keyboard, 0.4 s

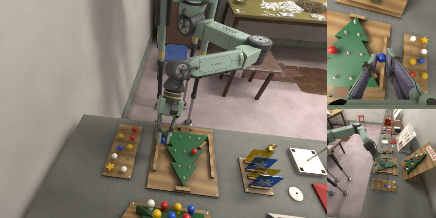R 20 534 340, -16 83 -54, -98 -19 1, 19. Camera 1392, 3 74 67, 100 -4 0

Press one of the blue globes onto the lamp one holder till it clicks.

> d83 f3 w24 x19
